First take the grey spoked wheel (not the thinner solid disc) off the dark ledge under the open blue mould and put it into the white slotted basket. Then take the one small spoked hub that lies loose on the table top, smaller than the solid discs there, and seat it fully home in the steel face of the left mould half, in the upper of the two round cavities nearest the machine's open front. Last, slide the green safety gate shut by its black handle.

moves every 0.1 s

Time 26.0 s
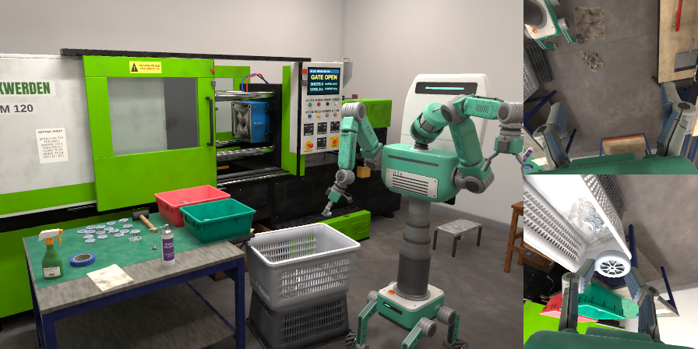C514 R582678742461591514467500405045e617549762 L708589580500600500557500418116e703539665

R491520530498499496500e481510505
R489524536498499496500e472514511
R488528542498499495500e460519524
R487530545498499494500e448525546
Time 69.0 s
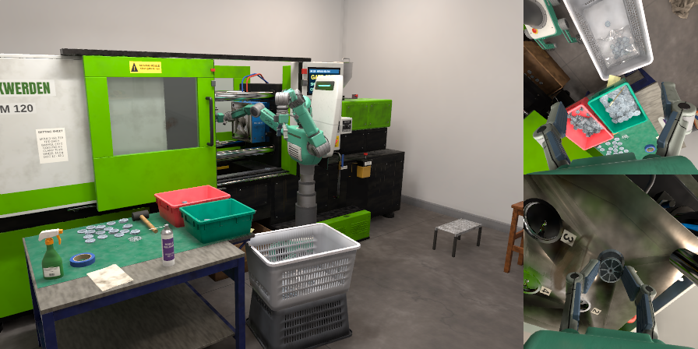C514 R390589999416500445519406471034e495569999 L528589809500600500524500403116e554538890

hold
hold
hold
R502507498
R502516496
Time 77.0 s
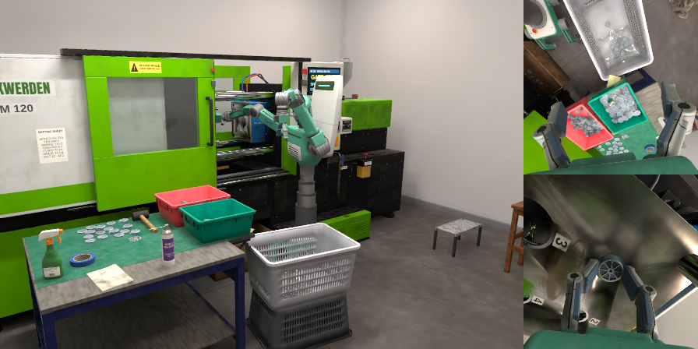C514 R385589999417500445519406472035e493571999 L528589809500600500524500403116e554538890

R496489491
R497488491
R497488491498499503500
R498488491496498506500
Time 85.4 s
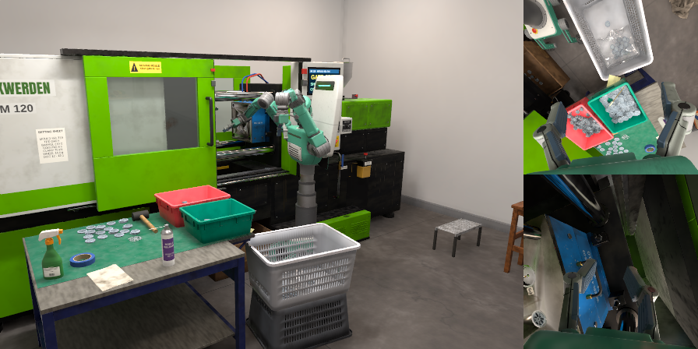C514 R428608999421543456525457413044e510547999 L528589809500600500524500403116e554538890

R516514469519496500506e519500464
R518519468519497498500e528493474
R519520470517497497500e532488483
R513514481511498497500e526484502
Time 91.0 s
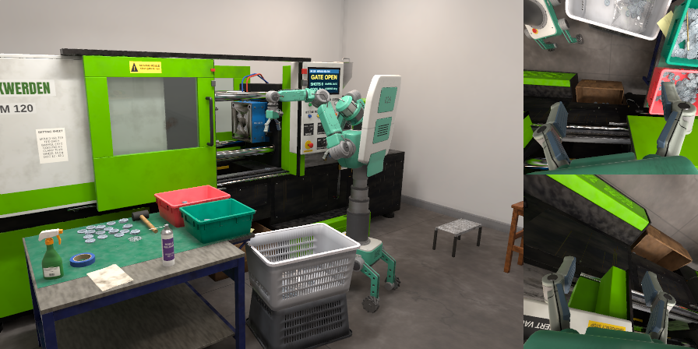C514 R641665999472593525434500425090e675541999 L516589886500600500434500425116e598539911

B504493444
B503495457
B502497473
hold
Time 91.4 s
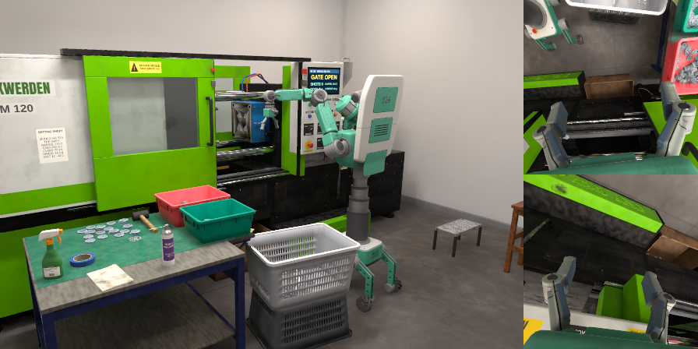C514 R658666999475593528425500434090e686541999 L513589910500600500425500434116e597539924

hold
hold
hold
hold
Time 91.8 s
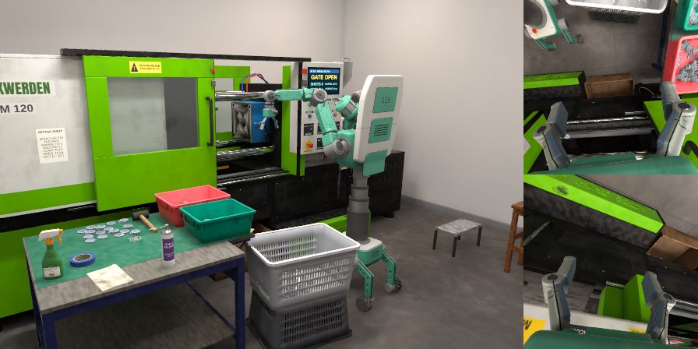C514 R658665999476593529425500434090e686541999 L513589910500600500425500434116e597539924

hold
hold
L501499499
L499503498499500499500
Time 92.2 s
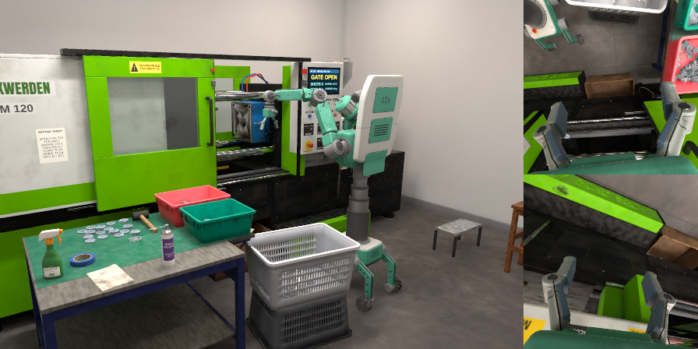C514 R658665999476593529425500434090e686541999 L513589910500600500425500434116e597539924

L495508496497499498500e489501496
L490515494495499497500e484501492
L486521492494499497500e479501488
L482527491493500497500e474503486
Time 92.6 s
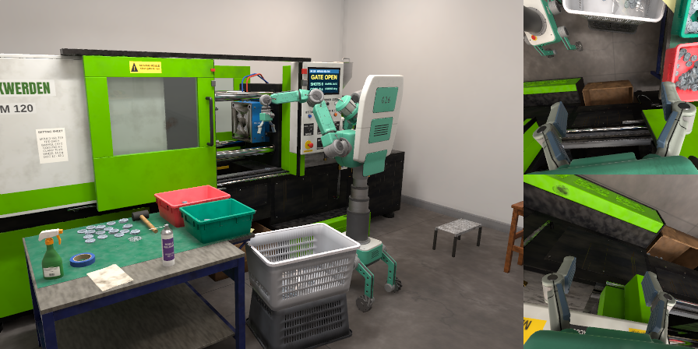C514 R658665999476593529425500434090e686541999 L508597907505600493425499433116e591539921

L478531491492500497500e469505482
L474536492492501498500e465508479
L470539494493502500500e462510476
L467541497494503502500e460512473
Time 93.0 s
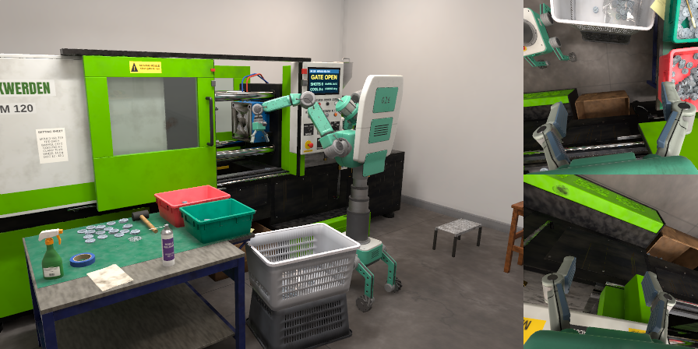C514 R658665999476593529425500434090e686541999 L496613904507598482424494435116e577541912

L464542501496503505500e459515470
L461542505498504507500e459519467
L459539510501504510500e460523465
L457534515505503513500e462525463
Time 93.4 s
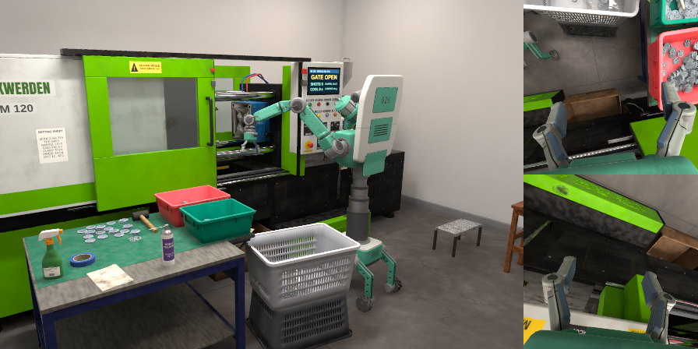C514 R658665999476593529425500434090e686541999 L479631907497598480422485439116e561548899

L456529518509501515500e464528462
L454523520512500516500e467531461
L454516520515498517500e470533461
L455507517517496518500e475534461
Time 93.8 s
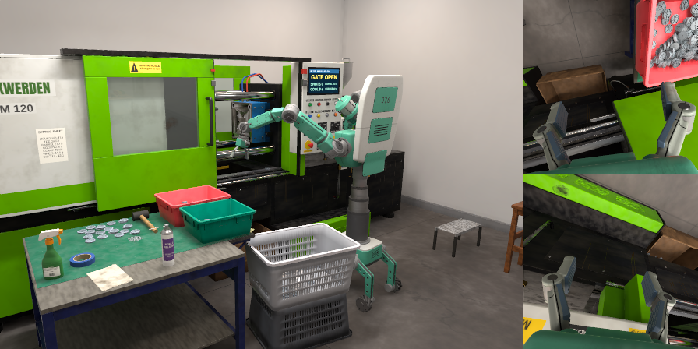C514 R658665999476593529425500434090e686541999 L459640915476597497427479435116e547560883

L457500513518494518500e479534463
L458493507519493518500e482534465
Re495501499 L460488502519492517500e486532467
L464486496518492515500e489531470
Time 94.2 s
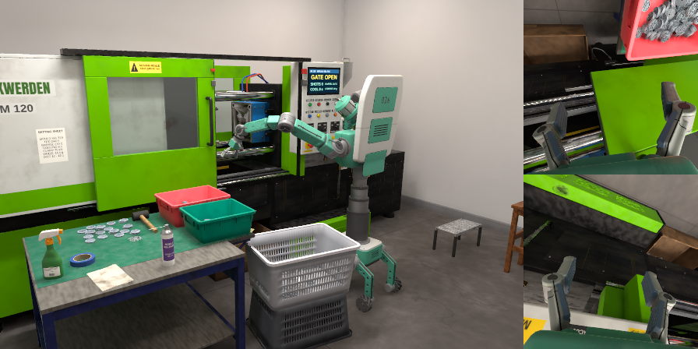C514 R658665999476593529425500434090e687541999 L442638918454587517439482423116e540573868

L469484491516492513500e491528475
L474485488514492511500e494525479
L479485488512493510500e495521483
L485488489509494508500e497517487
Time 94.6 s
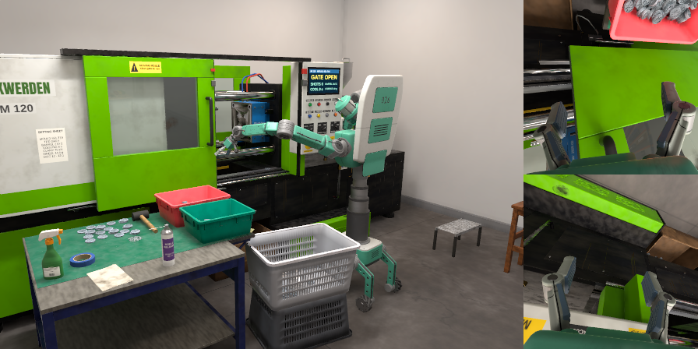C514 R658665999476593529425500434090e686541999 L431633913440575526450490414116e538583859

L490491491507496505500e498513492
L495494494504498503500e498508497
Le499504500
hold
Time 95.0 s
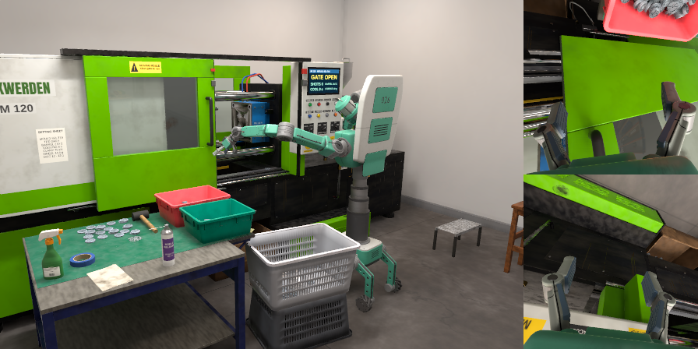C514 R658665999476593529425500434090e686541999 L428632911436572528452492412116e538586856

hold
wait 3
L503496500
L504495500
hold
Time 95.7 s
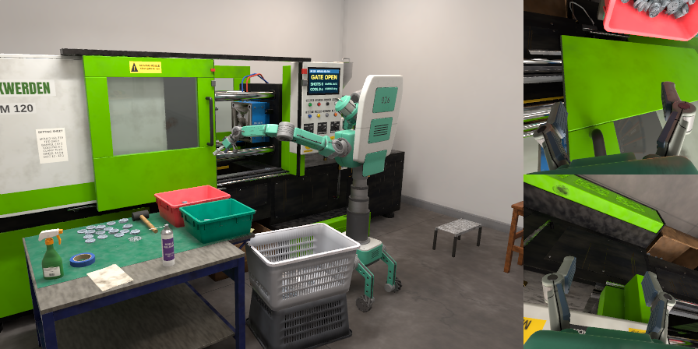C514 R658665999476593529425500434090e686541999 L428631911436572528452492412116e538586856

L504497500
hold
hold
L500488505502499502494
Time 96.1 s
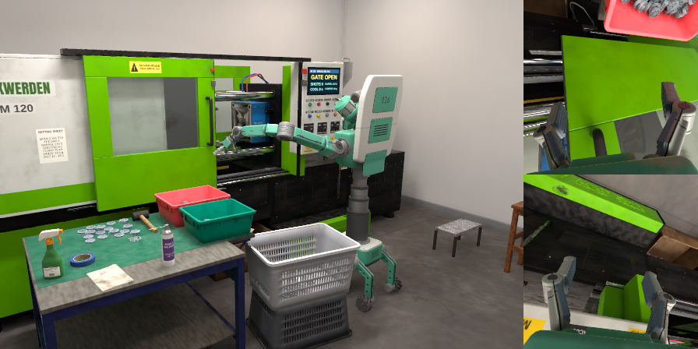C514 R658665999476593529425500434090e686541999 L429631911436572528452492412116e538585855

L498478510504499504483
L497466516505499507500
L496460519506499508471
L494454524507499509500
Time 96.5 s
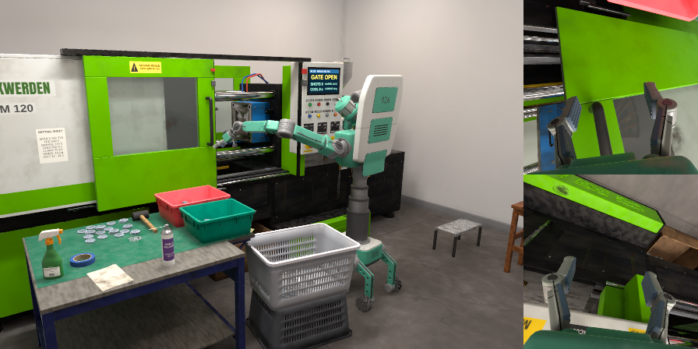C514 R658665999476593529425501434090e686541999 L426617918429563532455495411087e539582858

L493452525508499510486e498492517
L492450527509499511500e498493519
L490454526509499510480e496495523
L483471524506499508500e490504533
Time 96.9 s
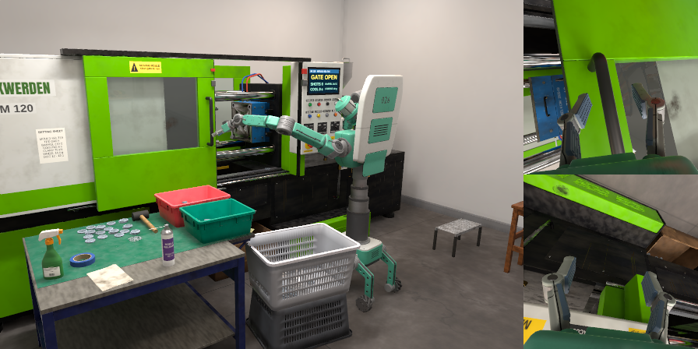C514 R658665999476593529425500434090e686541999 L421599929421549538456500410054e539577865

L476490521503499505486e485516540
L476504516
L482507509501500501500
L492504503
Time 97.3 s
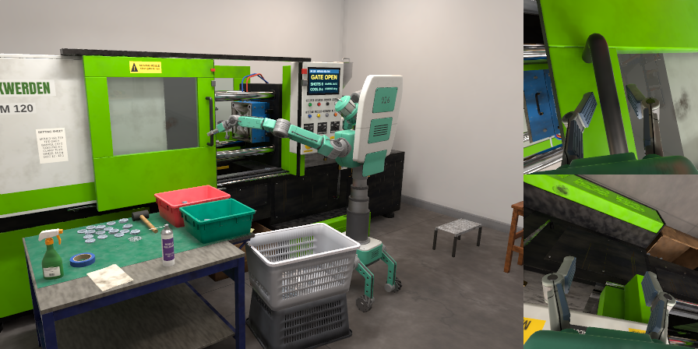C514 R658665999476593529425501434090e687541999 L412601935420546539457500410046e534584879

hold
hold
L504497499500500501484
hold
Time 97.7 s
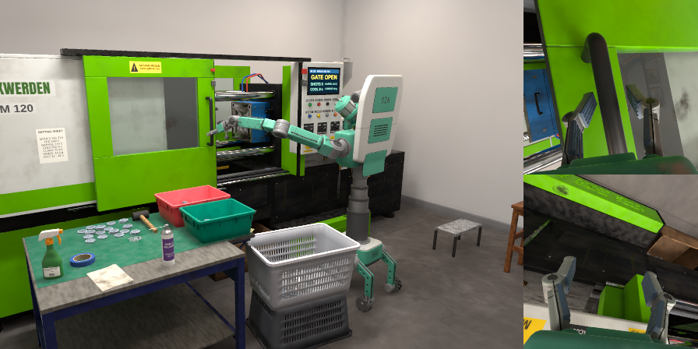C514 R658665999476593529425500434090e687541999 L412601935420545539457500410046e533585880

hold
L503498500
hold
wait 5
L504498500
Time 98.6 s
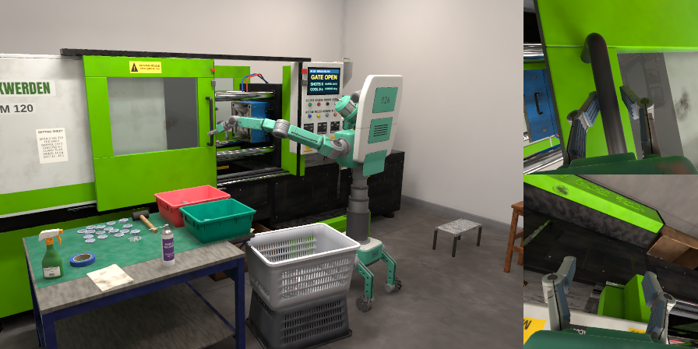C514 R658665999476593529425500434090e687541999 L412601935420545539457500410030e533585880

hold
L504497499
hold
hold
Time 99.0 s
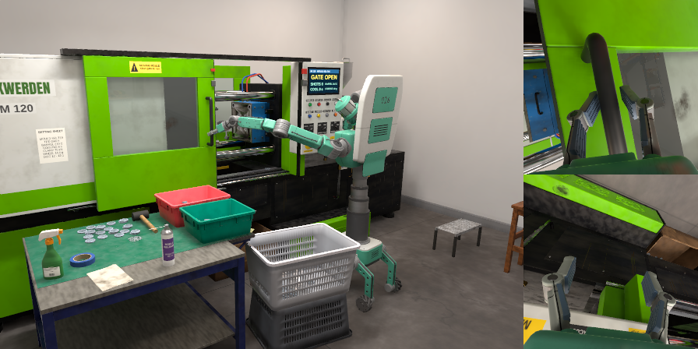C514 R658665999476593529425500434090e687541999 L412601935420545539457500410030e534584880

L512498506
L522498514500501500500
L533497521500503500500
L544496530500504499500
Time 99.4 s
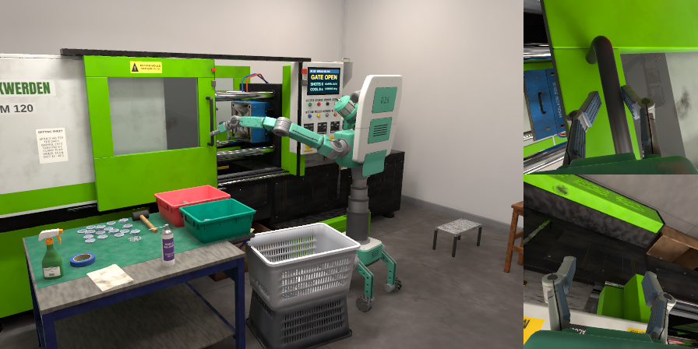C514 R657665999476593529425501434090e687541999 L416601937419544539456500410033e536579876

L555495540500505499500e516471494
L560494546500505499500e518470499
L562494549500505499507e519470505
L561494548501506500500
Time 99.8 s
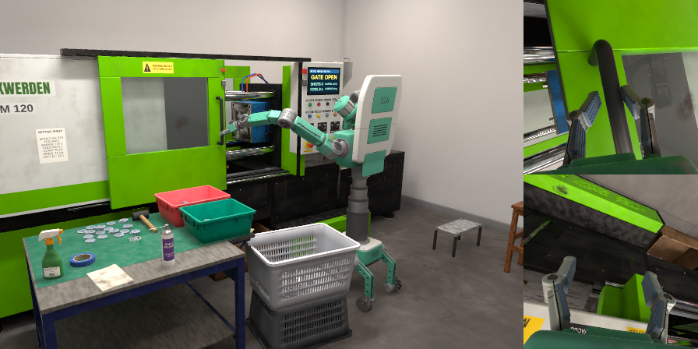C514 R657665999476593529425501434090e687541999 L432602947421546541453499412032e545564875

L558494547501507500500
L555494545501507500500e516480512
L553495544501507500500e513485510
L553496543502507500500e511489508
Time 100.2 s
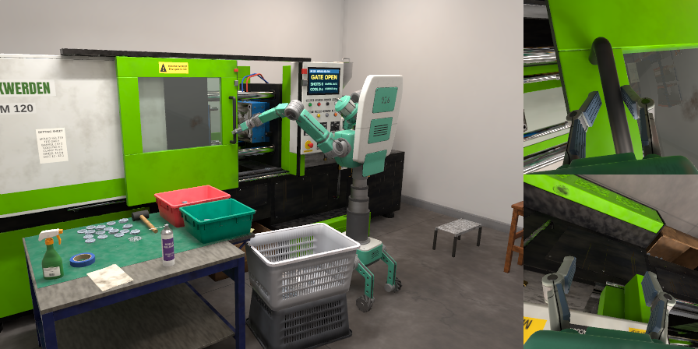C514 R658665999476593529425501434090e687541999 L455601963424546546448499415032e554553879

L553497543502507500500e509491508
L554497544501507500500e507493509
L554497545501507500500
L554497546501507499500
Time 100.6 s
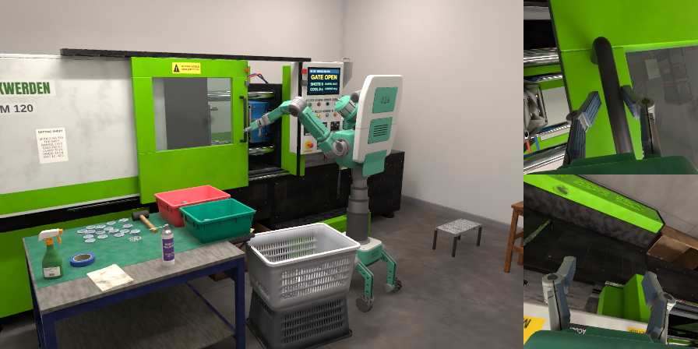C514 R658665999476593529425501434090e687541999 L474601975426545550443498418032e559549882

L554497546502507499500
L554497546502507500500
L555497545502507500500
L556497543501507499500
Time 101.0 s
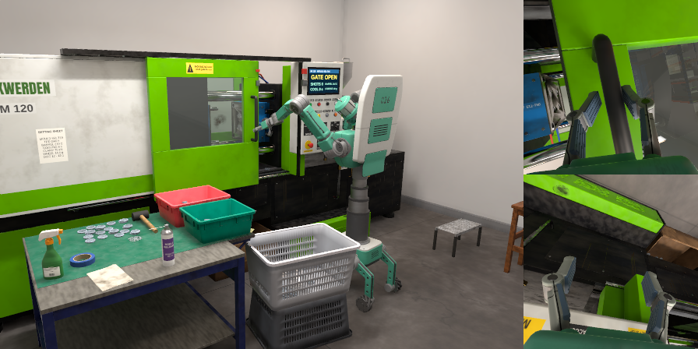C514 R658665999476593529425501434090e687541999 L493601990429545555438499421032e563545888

L556497541501507499500
L555497541501506500500
L554497541501506500500
L555497541500506499500
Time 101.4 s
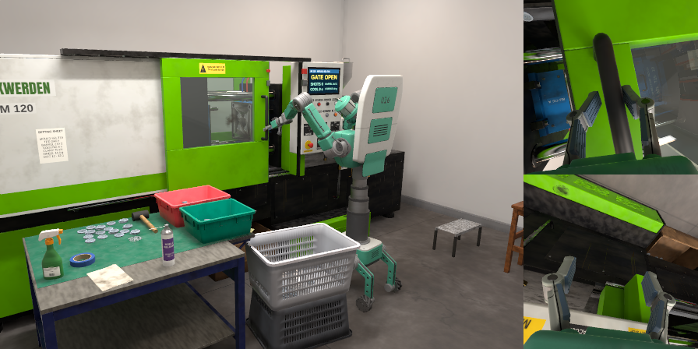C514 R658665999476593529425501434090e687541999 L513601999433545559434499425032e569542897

L555497541501506499500
L556497541501506500500
L556497541501506500500
L556497541501506499500
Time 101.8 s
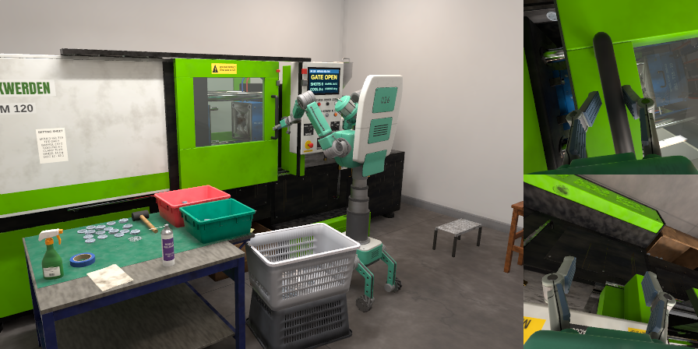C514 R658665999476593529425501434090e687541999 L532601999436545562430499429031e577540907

L556497541501506499500
L556498540501506500500
L556498539501506500500
L555498538501506500500
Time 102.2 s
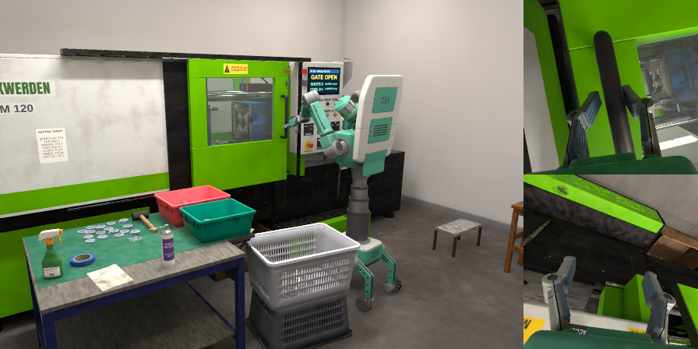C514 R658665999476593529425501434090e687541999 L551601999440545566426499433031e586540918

L550498535500505499500
L544498531500505499500e511507522
L534498524e507507517
Re495502498 L526498518e506505514
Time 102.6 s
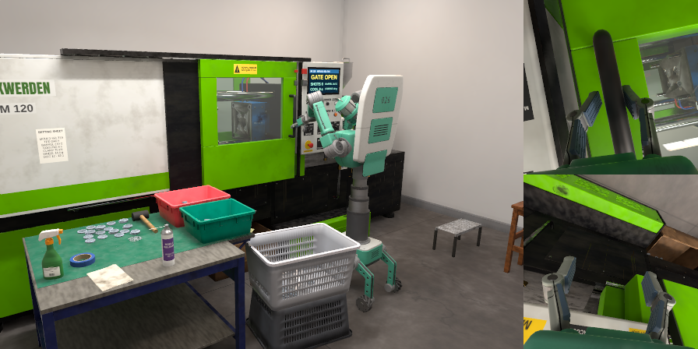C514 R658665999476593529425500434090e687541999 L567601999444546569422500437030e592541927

L520498513
L517498511501501500500
L518498511
L520499513
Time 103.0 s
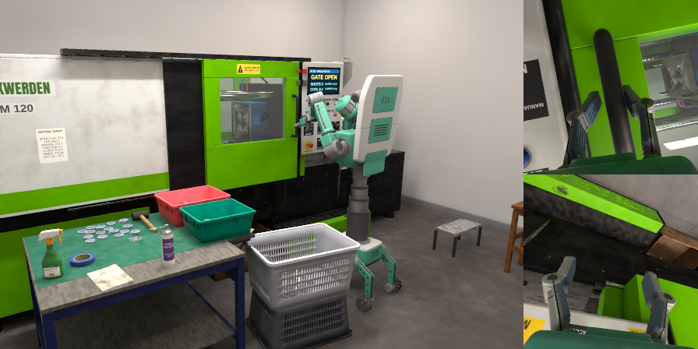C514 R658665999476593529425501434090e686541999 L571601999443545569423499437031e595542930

L522499514
L522499514
L518499511
hold
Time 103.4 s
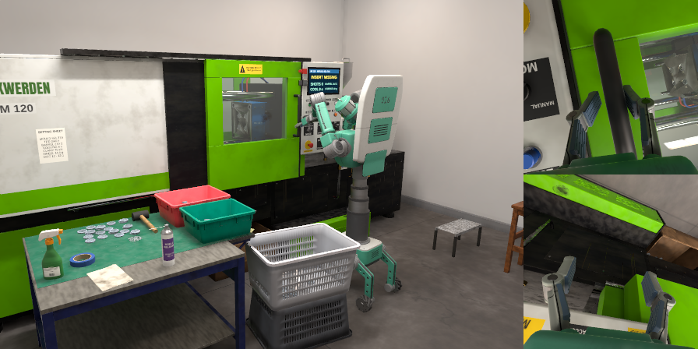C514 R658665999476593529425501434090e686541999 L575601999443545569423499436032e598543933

hold
hold
L504498502500500500500
hold
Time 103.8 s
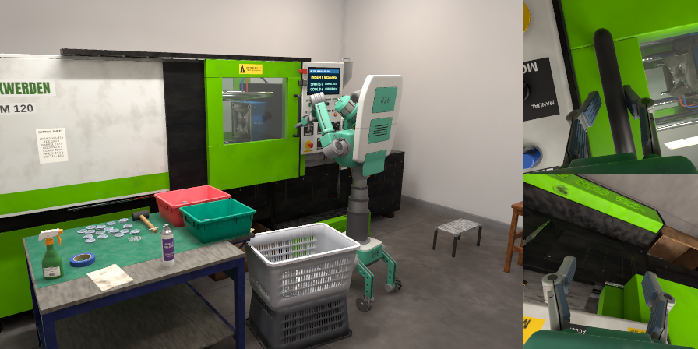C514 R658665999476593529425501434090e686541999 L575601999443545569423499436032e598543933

hold
hold
hold
L501498500500500500500
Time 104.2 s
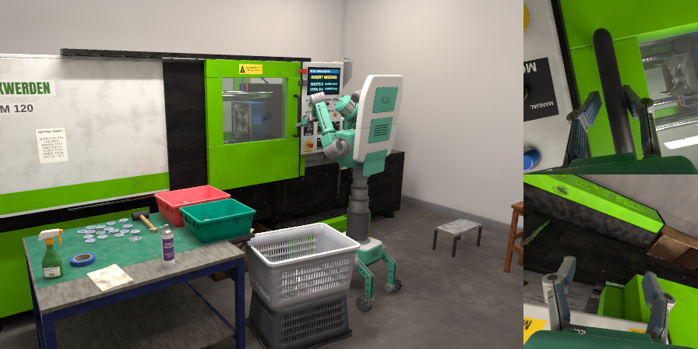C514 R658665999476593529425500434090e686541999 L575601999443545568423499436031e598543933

hold
hold
hold
L502499499
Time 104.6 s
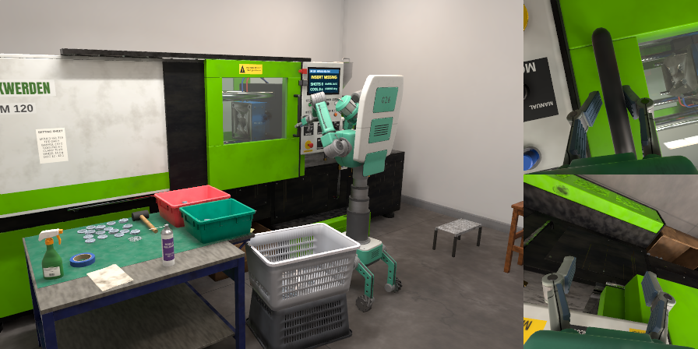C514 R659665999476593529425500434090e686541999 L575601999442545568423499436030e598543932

L500498499
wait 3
L500499498500500500530
hold
hold
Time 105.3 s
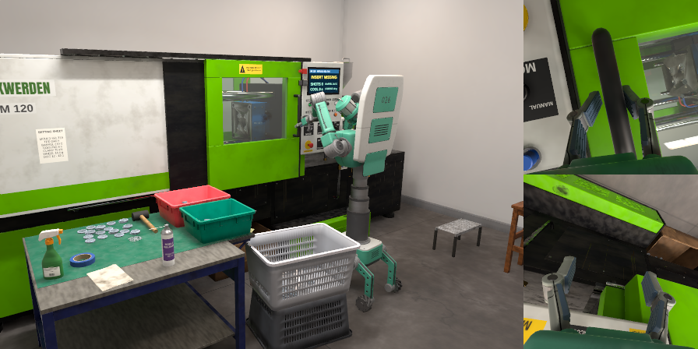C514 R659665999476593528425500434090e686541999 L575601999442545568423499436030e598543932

hold
hold
hold
hold
L508496497501502499500
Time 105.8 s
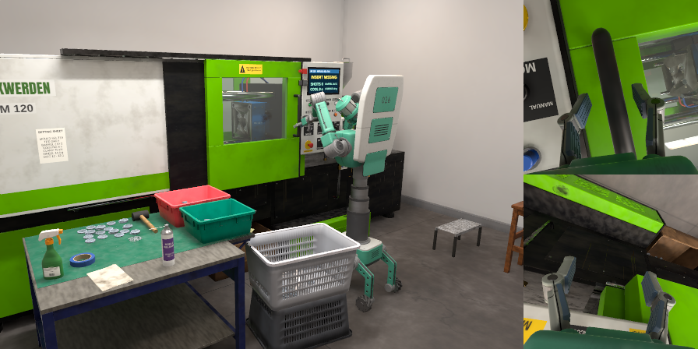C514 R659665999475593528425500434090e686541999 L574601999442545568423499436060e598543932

L519492495
L525487489
L524485481500501500500
L522483476
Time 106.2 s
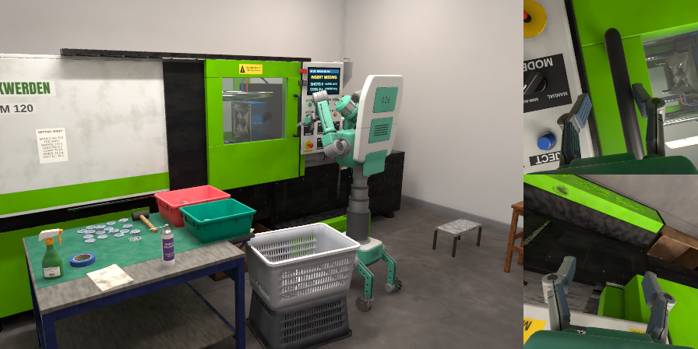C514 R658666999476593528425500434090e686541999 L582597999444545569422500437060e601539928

L523482474e506488479
L518485477e498493483
L512489483e489497489
L507493489e488500495
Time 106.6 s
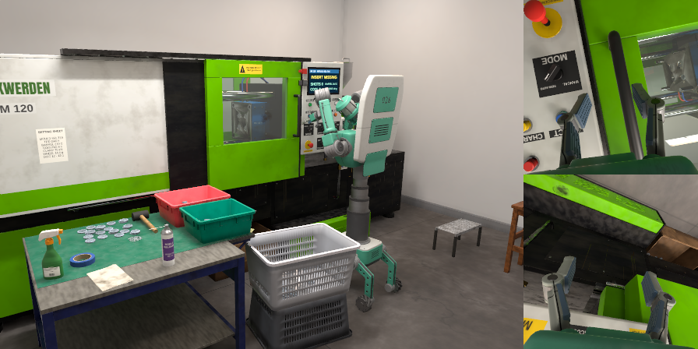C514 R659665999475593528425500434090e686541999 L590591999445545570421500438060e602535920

Le493501499
hold
hold
hold
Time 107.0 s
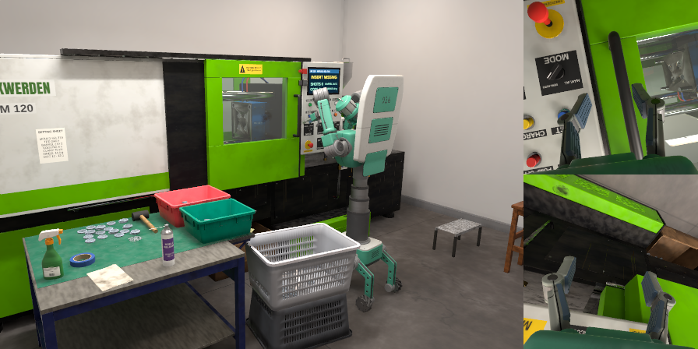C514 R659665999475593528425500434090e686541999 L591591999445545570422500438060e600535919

hold
hold
L498499497
L497499497
hold
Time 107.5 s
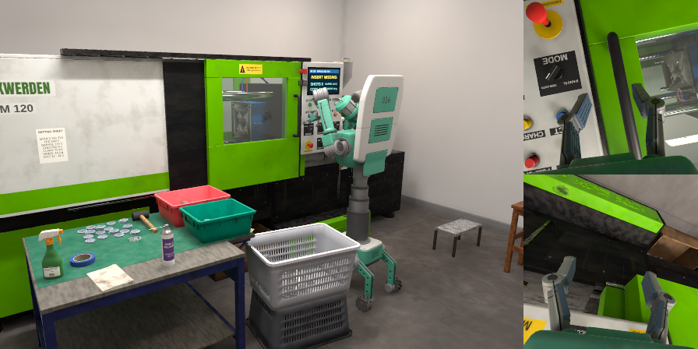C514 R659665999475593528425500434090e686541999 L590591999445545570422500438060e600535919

hold
hold
hold
hold
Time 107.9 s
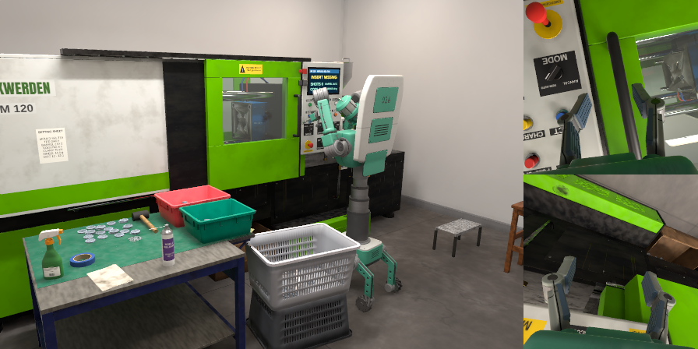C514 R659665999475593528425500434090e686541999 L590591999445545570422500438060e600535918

hold
hold
hold
hold
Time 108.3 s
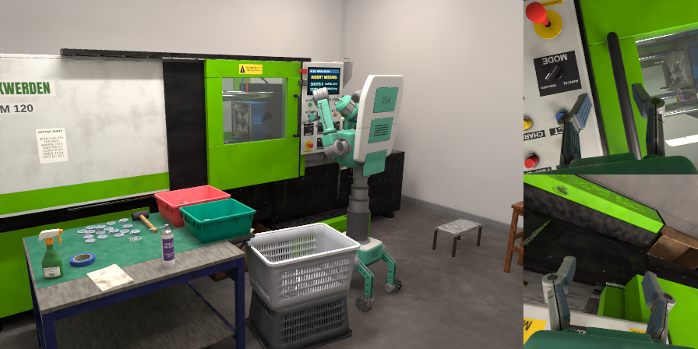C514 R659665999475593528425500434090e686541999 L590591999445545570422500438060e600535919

done
